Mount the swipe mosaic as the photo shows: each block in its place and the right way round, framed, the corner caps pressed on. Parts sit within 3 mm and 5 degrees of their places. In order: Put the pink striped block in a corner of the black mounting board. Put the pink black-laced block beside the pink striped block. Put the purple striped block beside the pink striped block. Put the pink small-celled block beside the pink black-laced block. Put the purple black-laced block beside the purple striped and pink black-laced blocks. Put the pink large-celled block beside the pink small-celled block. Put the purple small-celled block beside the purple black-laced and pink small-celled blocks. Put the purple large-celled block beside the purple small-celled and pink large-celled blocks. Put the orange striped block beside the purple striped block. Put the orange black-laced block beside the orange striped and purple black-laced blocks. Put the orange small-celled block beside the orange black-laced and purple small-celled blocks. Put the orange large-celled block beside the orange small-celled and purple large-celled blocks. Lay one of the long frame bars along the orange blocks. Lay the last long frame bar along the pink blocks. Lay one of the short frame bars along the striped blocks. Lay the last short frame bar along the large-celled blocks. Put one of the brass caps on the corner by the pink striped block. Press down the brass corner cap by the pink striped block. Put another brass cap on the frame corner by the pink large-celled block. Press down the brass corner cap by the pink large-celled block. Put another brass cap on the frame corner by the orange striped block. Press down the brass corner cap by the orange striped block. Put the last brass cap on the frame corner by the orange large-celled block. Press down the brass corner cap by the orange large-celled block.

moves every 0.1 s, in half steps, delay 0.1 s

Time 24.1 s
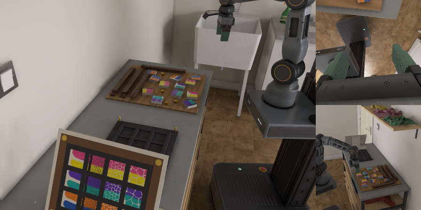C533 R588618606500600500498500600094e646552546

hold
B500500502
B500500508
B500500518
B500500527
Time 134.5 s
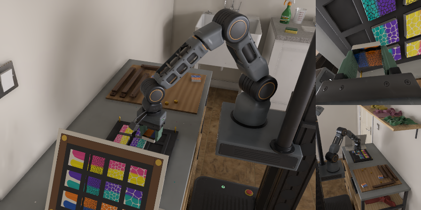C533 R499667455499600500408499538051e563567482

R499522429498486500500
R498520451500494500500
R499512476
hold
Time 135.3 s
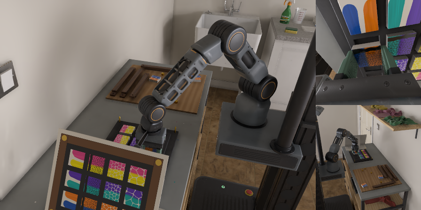C533 R500673438500600500403500524051e559573473

R500526500
R500520500500500500510
R500510500500500500507
hold
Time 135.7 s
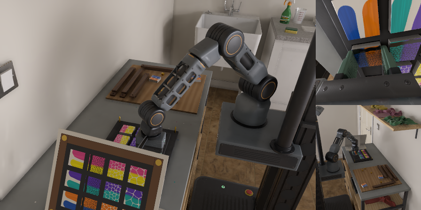C533 R499678438500600500403500524051e557576472

hold
R500500500
hold
hold
hold
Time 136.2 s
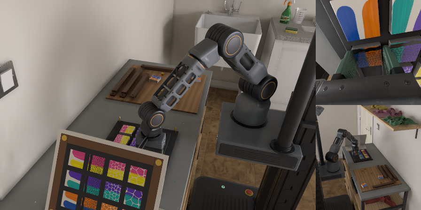C533 R499678438500600500403500524058e557576471

R500484500
R501470504498500500504
R511462528498502500500
R521466555500504500500
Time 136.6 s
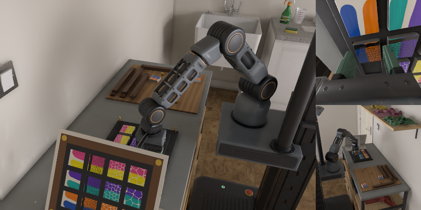C533 R500674439500600499403500525058e558574472

R528470578500510500500
R534476593500516500500
R537482602502522500500
R539486602502526500500
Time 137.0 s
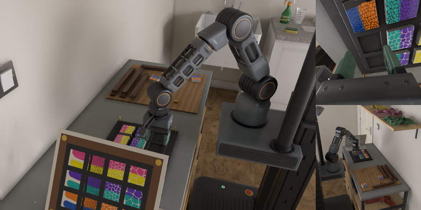C533 R506668457499600499406500533062e566565482

R539488604500528498500
R539490606500528498500
R539492604502528500500
R539494604502528500500
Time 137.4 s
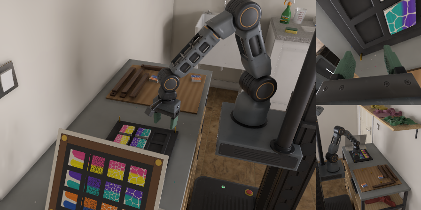C533 R514666479499600499415500552062e574559492

R539496604500528500500
R537496604500528498500
R539496606502528498500
R539498604502526500500
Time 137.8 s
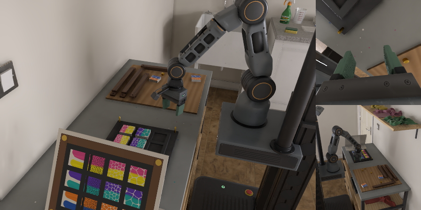C533 R523664502499600499427500569062e582555500

R537498604502526500500
R537498606502528498500
R539500606500528498500
R539500606500528500500
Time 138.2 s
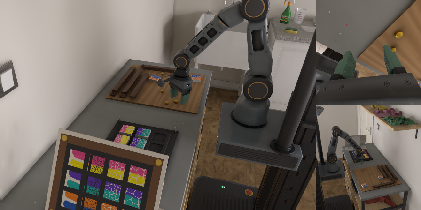C533 R531664524499600499443500582062e587554505

R539502606502528500500
R536502608502528498500
R537504606502528498500
R537504606502528500500
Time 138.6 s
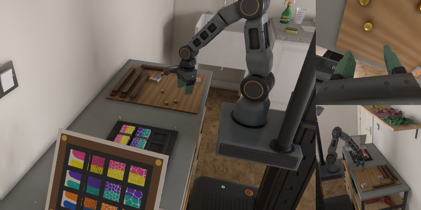C533 R539664547499600499461500592062e588554512

R538504608502528500500
R537504606502528498500
R539506606500528498500
R539510606500526500500
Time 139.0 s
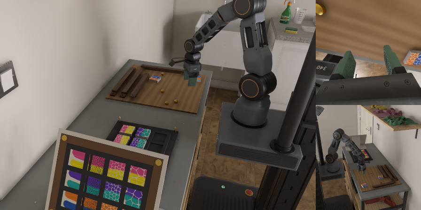C533 R548665570499600500481500598062e588557521

R538512608502526500500
R537512606502526498500
R536514599502520498500
R531516589500512500500
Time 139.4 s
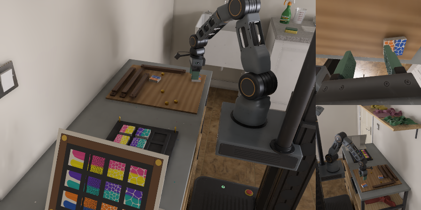C533 R556667592499600500500500600062e587562534

R525516572500506500500
R518514551
R509508525
hold
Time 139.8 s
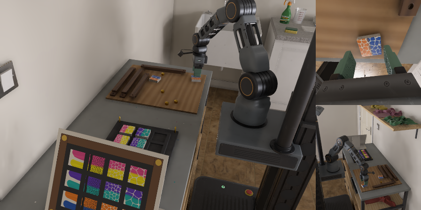C533 R561670605499600500504500600062e587568544

hold
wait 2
R500500500500502500500
R498500500
hold
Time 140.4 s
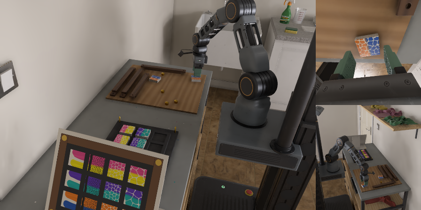C533 R561671606499600500505500600062e587568545

hold
hold
R500522500
R500540500
R500538500
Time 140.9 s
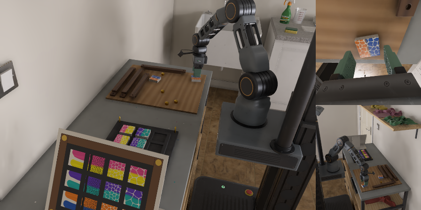C533 R561672606499600500505500600062e587569546

R500524500500500500460
R500514500502500500460
R500508500502500500460
hold
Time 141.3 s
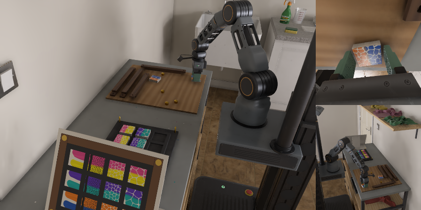C533 R561679606499600501505499600062e586572548

R500500500500500500460
R500500500500500500490
R500500500500500500490
R500500500500500500490
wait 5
R500478500
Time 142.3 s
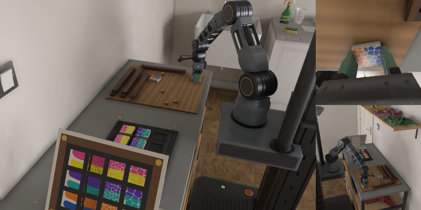C533 R561679606499600501505499600051e586572548

R499458496
R489458472500502500500
R479468445500506500500
R470476421498516500500
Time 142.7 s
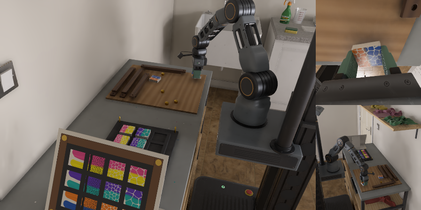C533 R560672603499600501505499600051e587568544

R466480407498526500500
R462486400500532500500
R462490402500536500500
R462492402498538500500
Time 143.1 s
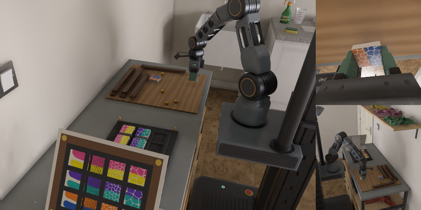C533 R553668584500600501523499597051e586561531

R461492400498538500500
R461494400498538502500
R462496400498538502500
R462498400500538500500
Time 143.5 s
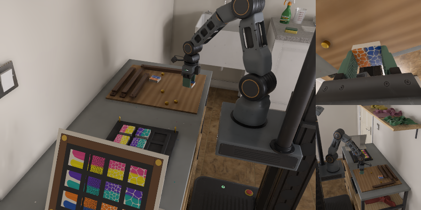C533 R544666563500600501549499587051e587557520

R461498400500538500500
R461498400498538500500
R461498400498538502500
R461500400498538502500
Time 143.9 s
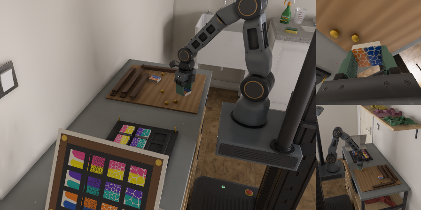C533 R536666541500600501571499570051e587555511

R461502400498538500500
R461502400500540500500
R461502400500538502500
R461502400498538502500
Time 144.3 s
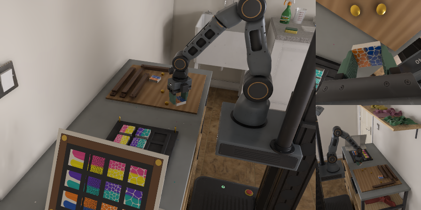C533 R528666519500600501588500547051e585555505

R459504400498538500500
R460506402498538500500
R461506400498538500500
R461506400500538502500
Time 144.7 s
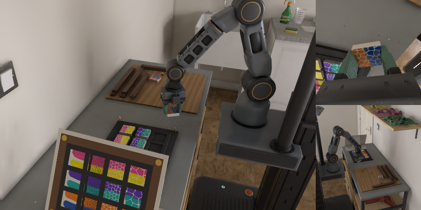C533 R520667498500600501598500520051e579556499

R459508398500538502500
R459510400498538500500
R459512400498536500500
R462514406498528502500
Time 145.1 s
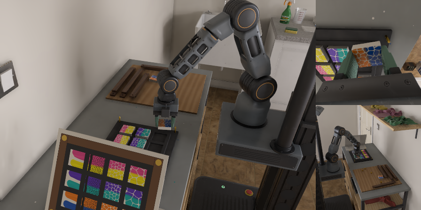C533 R512668476500600501600500492051e571560491

R467516415500520502500
R473518432500512500500
R480516451
R489508476
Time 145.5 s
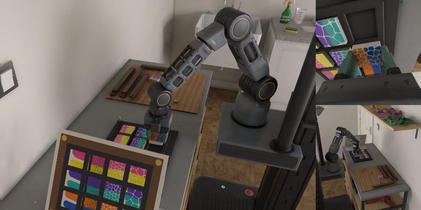C533 R505672458500600501597501476051e564566482

R497502494
hold
hold
hold
hold
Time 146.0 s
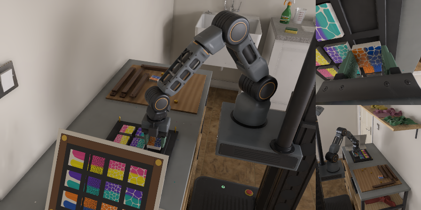C533 R504673455499600500597501476051e562568481

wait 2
R500512502
R500524502
R500526500
R500520500500500500510
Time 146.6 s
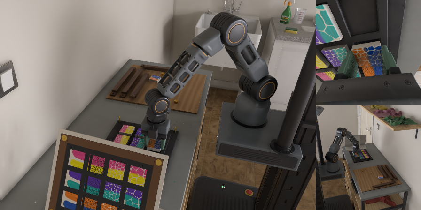C533 R504676455500600500597500476051e561569480

R502510500500500500507
R500504500
hold
hold
hold
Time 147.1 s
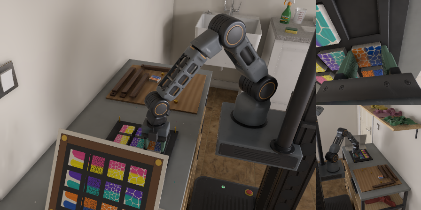C533 R504678455500600500597500476051e560570479

hold
hold
hold
hold
R500484500
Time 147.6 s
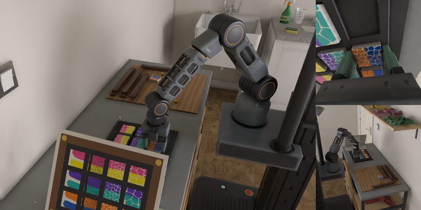C533 R504678455500600500597500476058e560570479

R501470504500500500504
R500462528500498500500
R498462558500494500500
R499468585500484500500
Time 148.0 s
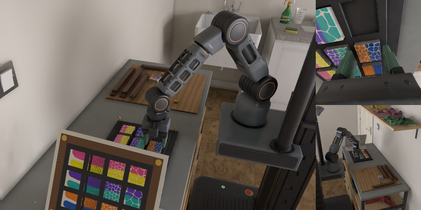C533 R504673457499600500597501476058e563567482

R501474601500474500500
R500480609500468500500
R500486611500466500500
R499490613500464500500
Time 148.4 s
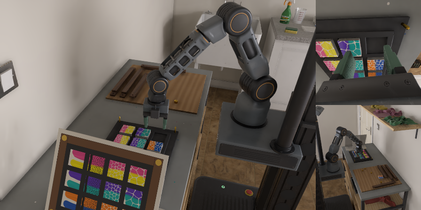C533 R503667478499600500600501494062e567562492

R499490613502464500500
R499492613502464498500
R499494613502464498500
R499498615500464500500
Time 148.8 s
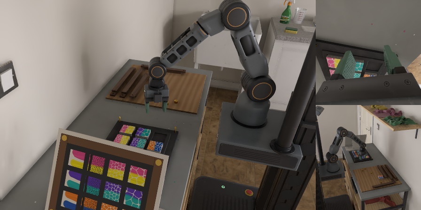C533 R503665502499600500598501520062e569561501

R499498615500464500500
R499500613502464500500
R499500615502464500500
R499500615502464500500
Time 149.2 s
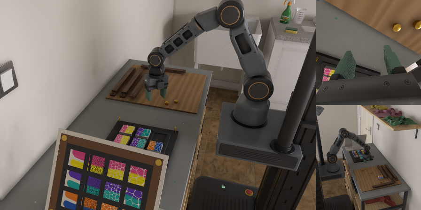C533 R503664527499600500589501545062e568562510

R499502615500464500500
R498504611500464500500
R498506613502464500500
R499508615502464500500
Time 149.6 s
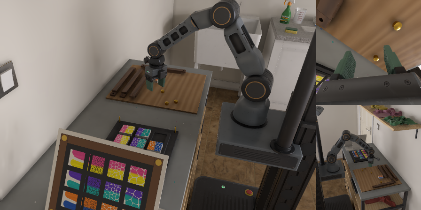C533 R503664552499600499574501568062e565566521

R499508613502466500500
R498510613502466500500
R498512611500466500500
R498516607500472500500
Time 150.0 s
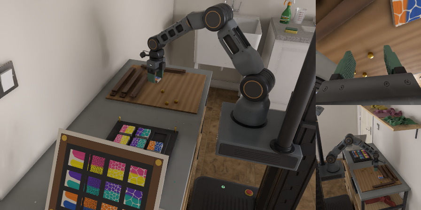C533 R503666576499600500554500584062e562574533

R500518595502480500500
R499518572502488500500
R500516550
R499510526
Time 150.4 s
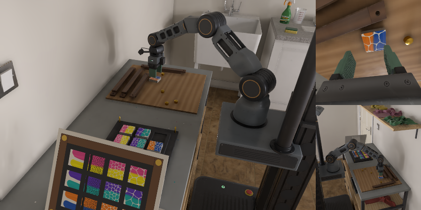C533 R503669597499600500539500592062e559585544

hold
hold
hold
R500500500
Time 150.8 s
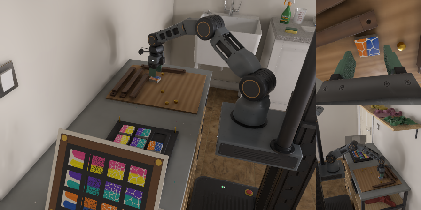C533 R503671600499600500539500592062e559587546

hold
R500510500
R500530500
R500538500
R500532500
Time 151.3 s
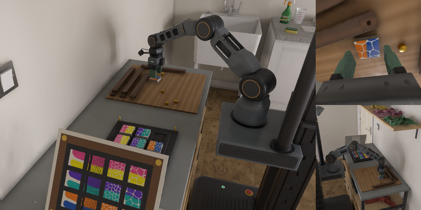C533 R503673600499600500539500592062e558588546

R500520500500500500460
R500512500500500500460
R500506500500500500460
hold
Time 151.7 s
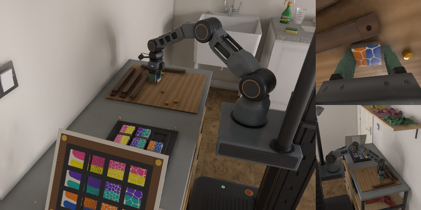C533 R503679600499600500539500592062e557591547

R500500500500500500460
R500498500500500500460
R500498500500500500490
R500500500500500500490
R500500500500500500490
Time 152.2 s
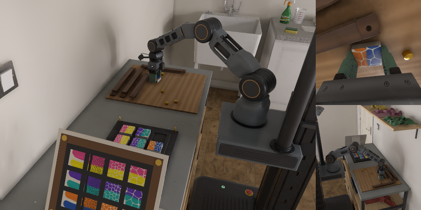C533 R503679600500600500539500592051e557591547

hold
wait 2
R500478500
R501458494
R502456470500502500500
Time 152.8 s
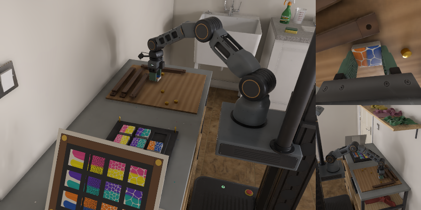C533 R503676600499600500539500592051e558590547

R502464442500508500500
R501472413500520500500
R505478400500530500500
R504484394500534500500
